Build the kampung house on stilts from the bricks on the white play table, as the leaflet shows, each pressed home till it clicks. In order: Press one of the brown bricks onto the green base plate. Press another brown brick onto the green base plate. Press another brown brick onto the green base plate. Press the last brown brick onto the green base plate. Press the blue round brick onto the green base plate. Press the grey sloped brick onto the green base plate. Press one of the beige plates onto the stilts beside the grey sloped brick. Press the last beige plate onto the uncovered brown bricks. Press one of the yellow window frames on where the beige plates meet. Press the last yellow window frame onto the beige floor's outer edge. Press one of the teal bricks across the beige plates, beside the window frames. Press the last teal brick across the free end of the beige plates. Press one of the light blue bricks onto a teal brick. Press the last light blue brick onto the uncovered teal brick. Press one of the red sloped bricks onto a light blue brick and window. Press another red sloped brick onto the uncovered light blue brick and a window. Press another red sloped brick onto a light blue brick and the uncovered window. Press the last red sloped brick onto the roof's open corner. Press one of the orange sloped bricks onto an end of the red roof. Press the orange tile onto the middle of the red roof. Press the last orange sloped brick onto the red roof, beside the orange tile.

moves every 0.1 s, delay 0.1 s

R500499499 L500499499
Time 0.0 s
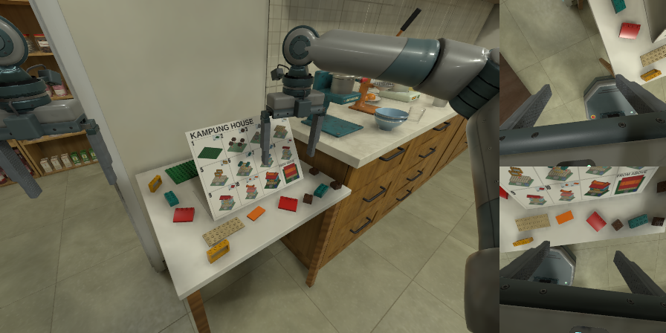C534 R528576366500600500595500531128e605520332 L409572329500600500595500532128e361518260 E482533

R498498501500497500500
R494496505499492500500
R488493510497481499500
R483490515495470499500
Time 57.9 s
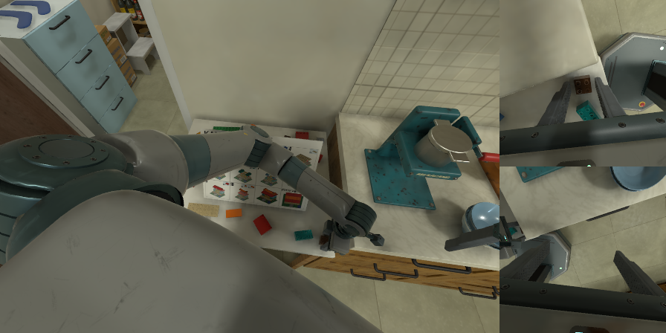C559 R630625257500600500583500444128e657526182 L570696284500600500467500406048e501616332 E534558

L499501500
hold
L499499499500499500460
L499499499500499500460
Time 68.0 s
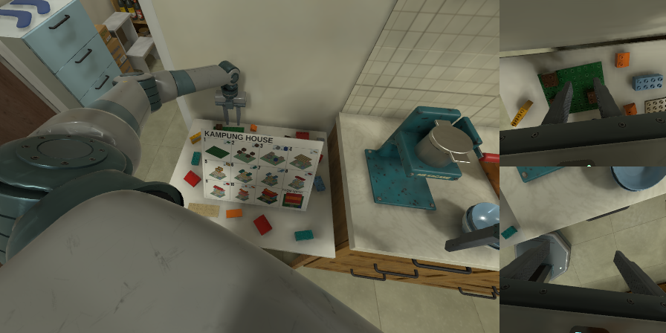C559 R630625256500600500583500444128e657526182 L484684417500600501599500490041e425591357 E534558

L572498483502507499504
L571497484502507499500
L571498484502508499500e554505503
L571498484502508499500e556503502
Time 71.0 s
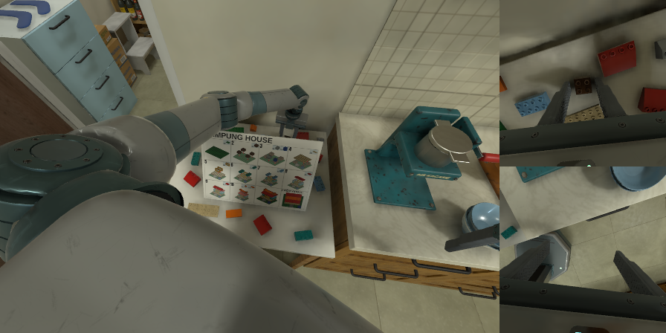C559 R630625256500600500583500444128e657526182 L547697404502600507596500471048e479602353 E534558

hold
L499499499500500500460
L499499499500500500460
L499499499500500500466
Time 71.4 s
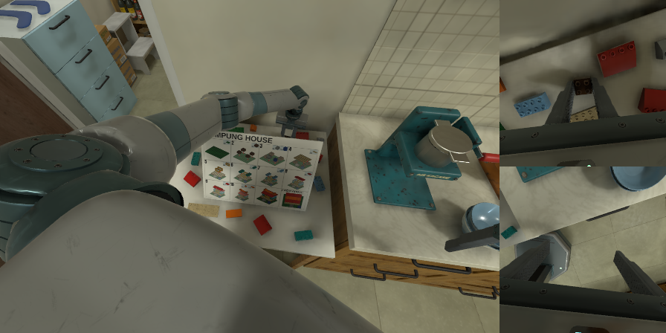C559 R630625256500600500583500444128e657526182 L547697404502600507596500471031e479602353 E534558

hold
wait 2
L498491500
L495483500
L483474504500498499500e476489512
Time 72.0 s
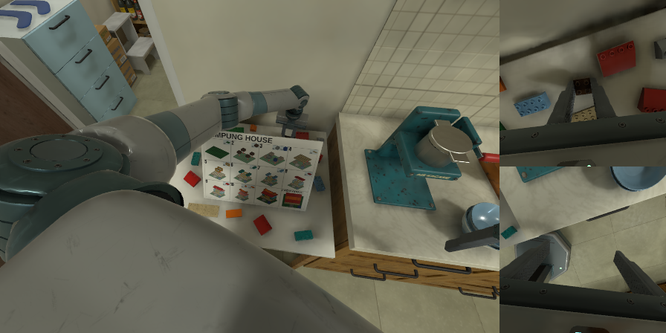C559 R630625256500600500583500444128e657526181 L546695404502600507596500471031e478602353 E534558

L468472508500496499500e463488515
L450475513500494500500e451488515
L438481516499493500500
L431487518499492500500
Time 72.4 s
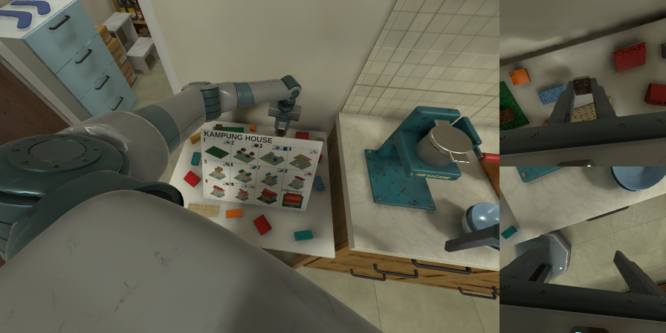C559 R630625256500600500583500444128e657526182 L535687407502600508597500475031e467598357 E534558

L430489518499491500500
L430490519500491500500
L431490519500491500500
L431493518500492500500e455489499
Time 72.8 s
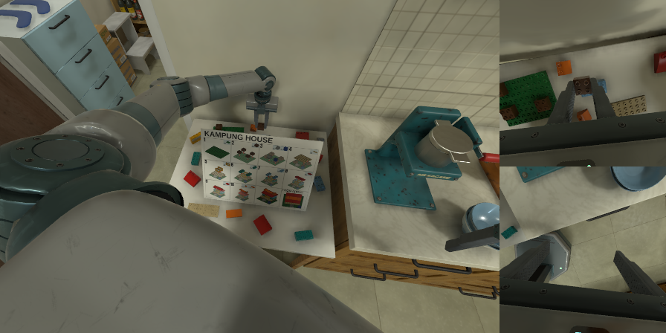C559 R630625256500600500583500444128e657526181 L511683414501600507599500486031e446596359 E534558

L435496517500493500500
L444505514500494501500
L457513511
L475516507500497501500
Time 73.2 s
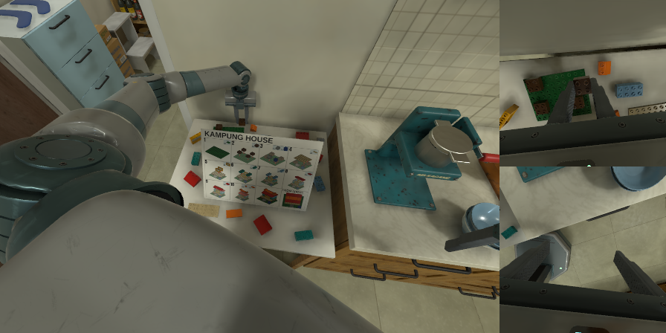C559 R630625256500600500583500444128e657526182 L488684420500600507600500495031e430593358 E534558

L488515503
L497509500
L499504499
hold
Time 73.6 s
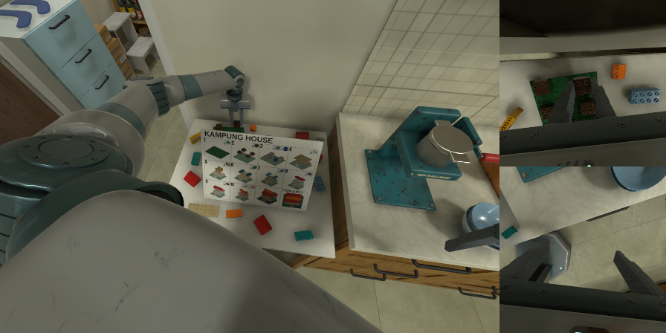C559 R630625256500600500583500444128e657526182 L485689421500600507600501496031e430595357 E534558

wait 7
L500498499
hold
hold
L500499499
hold
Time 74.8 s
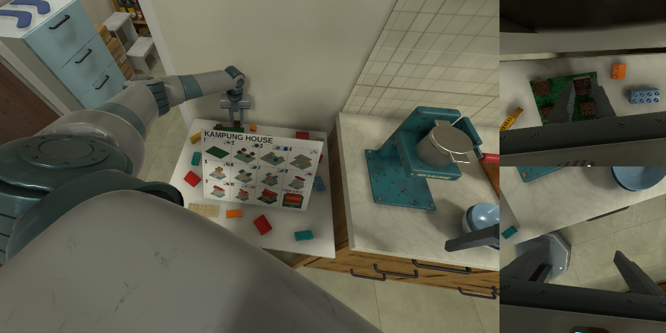C559 R630625256500600500583500444128e657526182 L486688421500600507600501496031e430595357 E534558

hold
L500508499
L500515499
L500517498
L500512499
L500507499
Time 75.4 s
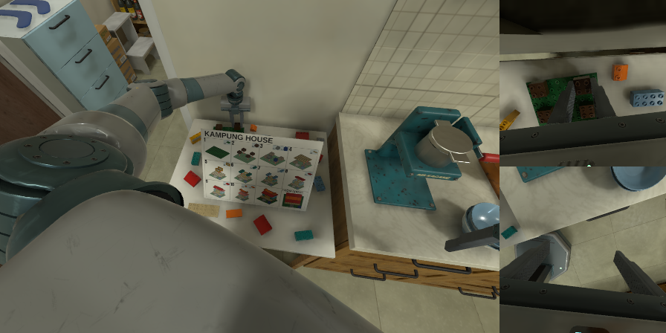C559 R630625256500600500583500444128e657526182 L486693421500600507600501496031e432597357 E534558

L499505499
L498502499
L497500499
L498499501
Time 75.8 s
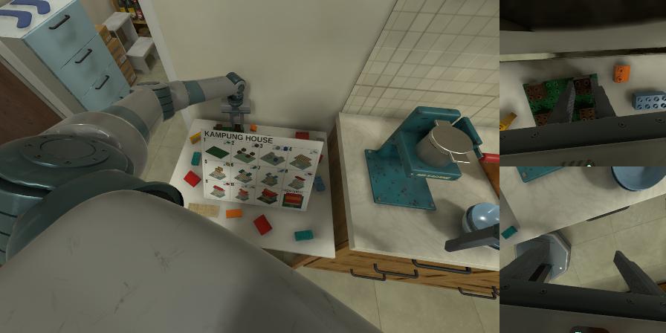C559 R630625256500600500583500444128e657526182 L486695421500600507600501496031e433598356 E534558

L500499502
L503499500
L503499498
L501499496
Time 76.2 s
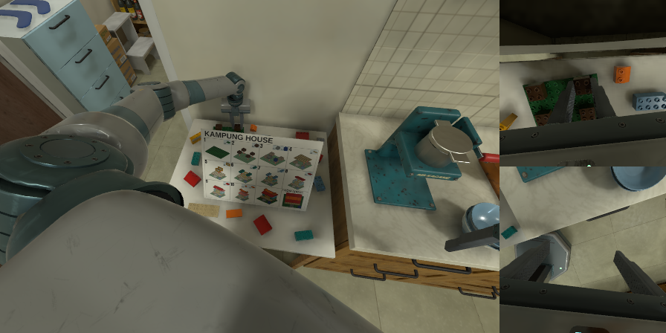C559 R630625256500600500583500444128e657526182 L486695422500600507600501496031e434598356 E534558

L498500495
L497502497500500499500
L498504500
L499507501
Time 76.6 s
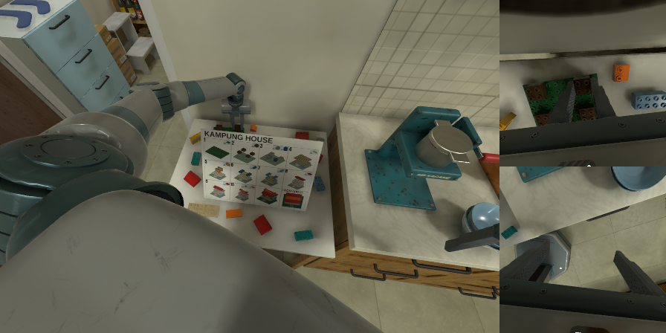C559 R630625256500600500583500444128e657526182 L486695421500600507600500496031e432598356 E534558

L499509501
hold
hold
L499503500
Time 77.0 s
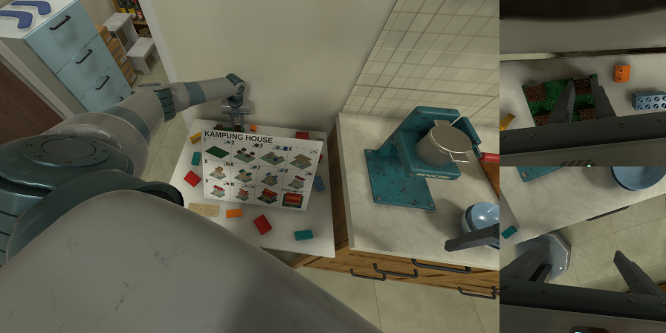C559 R630625257500600500583500444128e657526183 L486696422500600507600500496031e434599357 E534558

L498500500
L498499500
hold
L499499500
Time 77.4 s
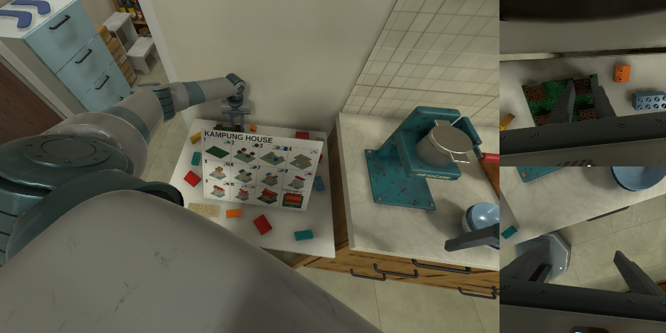C559 R630625256500600500583500444128e657526182 L486696421500600507600500496031e433598356 E534558

hold
hold
L500499499500500500510
L500499499500500500508
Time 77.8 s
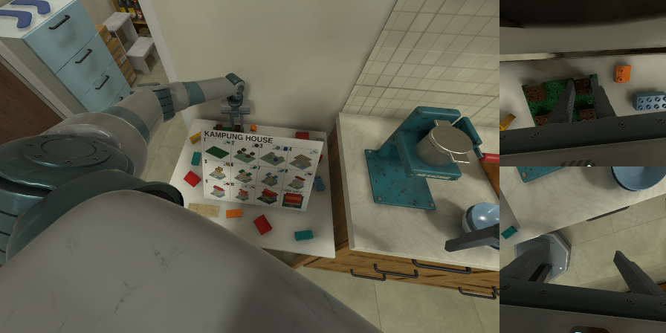C559 R630625256500600500583500444128e657526182 L486696421500600507600500496031e433598356 E534558

hold
hold
L499497500
L499490500
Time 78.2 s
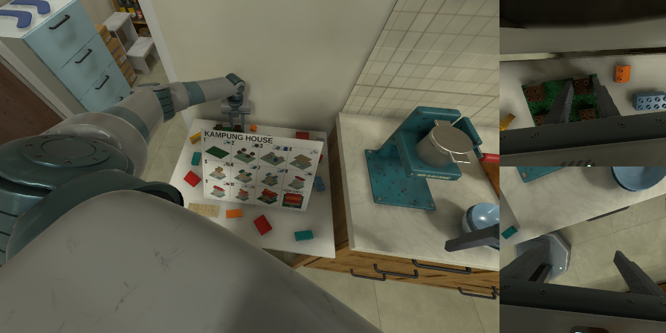C559 R630625256500600500583500444128e657526182 L486696421500600507600500496039e433598356 E534558

L499481499500502500500
L499474493500514500500e486485504
L499472485499528500500e480483503
L497477478499539500500e477484502
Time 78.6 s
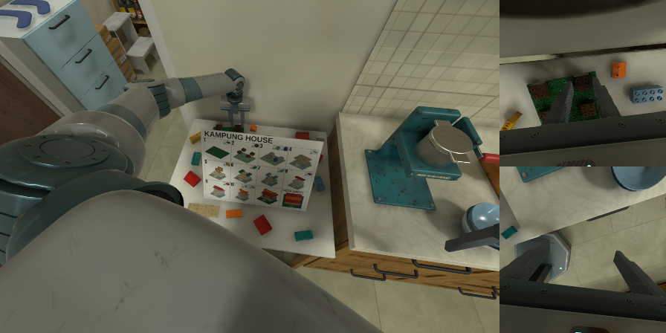C559 R630625256500600500583500444128e657526181 L485688419501600507598500482039e428594357 E534558

L497484474499544500503
L497491473499546501500
L497494473499546501500
L497496475498546501500
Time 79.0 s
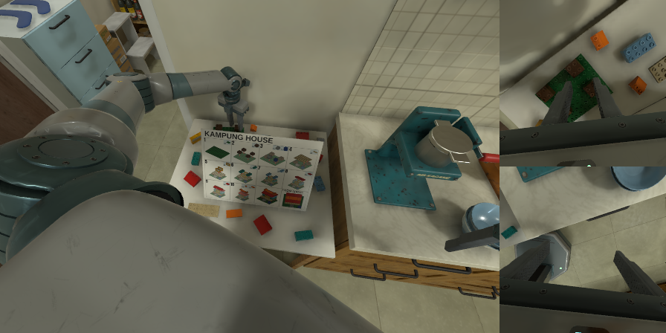C559 R630625256500600500583500444128e657526182 L485684412503600505579501439042e421591356 E534558

L497497475498546501504
L497498476499546501500
L497499476499546501500
L497499476500546501500e492493500
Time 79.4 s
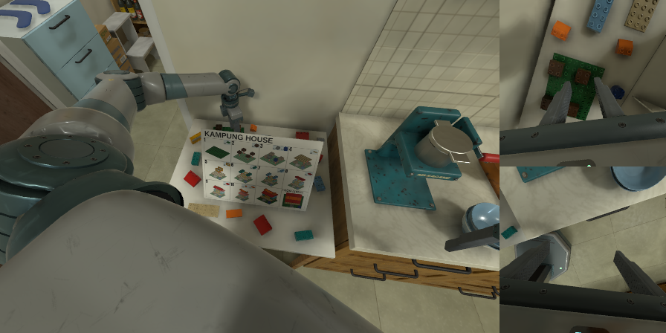C559 R630625256500600500583500444128e657526182 L484684403504600502535500406046e416589355 E534558

L496499476500546501500
L497499476500546501500
L496499476500546501503
L496501476500546501500
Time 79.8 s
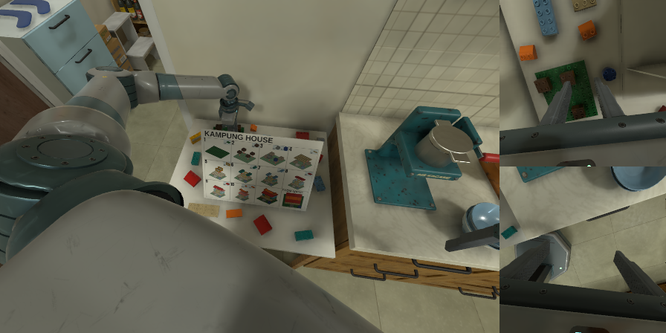C559 R630625256500600500583500444128e657526182 L483683395503600500479501402046e413586355 E534558

L496502475500546501500
L496504474500546501500
L496507474500545501500
L497511477501540501500
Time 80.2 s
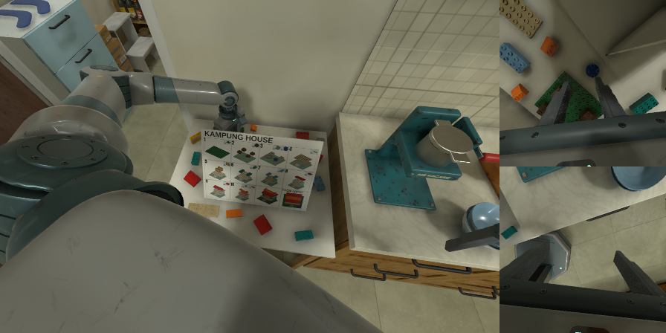C559 R630625256500600500583500444128e657526182 L482684387501600499430500428049e410585354 E534558

L498514480501534501500e501501500
L499514487501524500500
L499513493500515500500
L499509497500507500500
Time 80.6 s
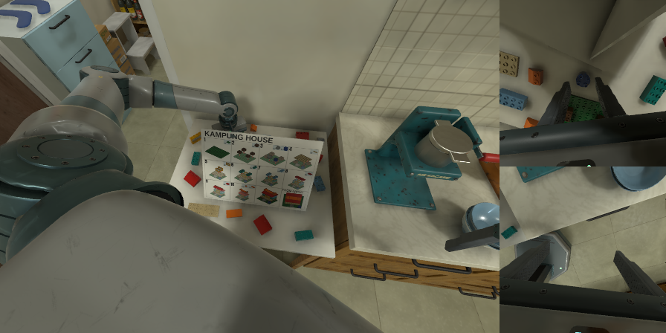C559 R630625256500600500583500444128e657526182 L481689381500600500408500460049e409585354 E534558

L499504499
hold
hold
L500499500500493500500
L500500500500485500500
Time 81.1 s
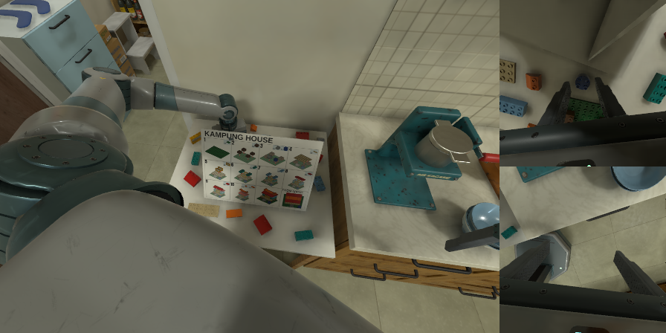C559 R630625256500600500583500444128e657526182 L481691381500600500407500464049e409586353 E534558

L500501499500480500500
L499502499500478500500
L499502499500478500500
L499502499500479500500
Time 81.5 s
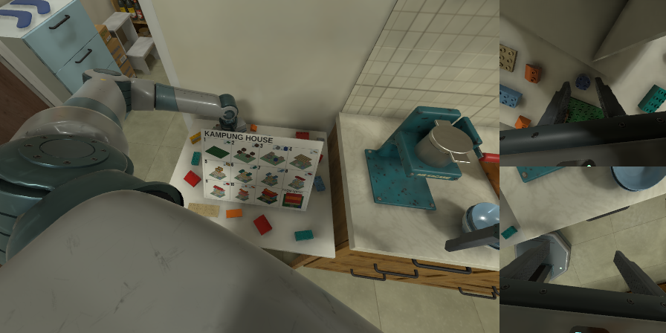C559 R630625256500600500583500444128e657526182 L481692381500600500416500446049e409587353 E534558

L500503500500486500500
L500506500500493500500
L500509499
L499511499
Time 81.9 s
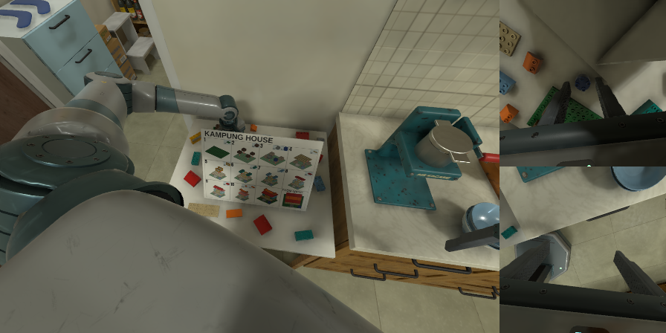C559 R630625256500600500583500444128e657526182 L481694381500600500428500431049e410589352 E534558

L499510499
L500507499
L500503499
hold
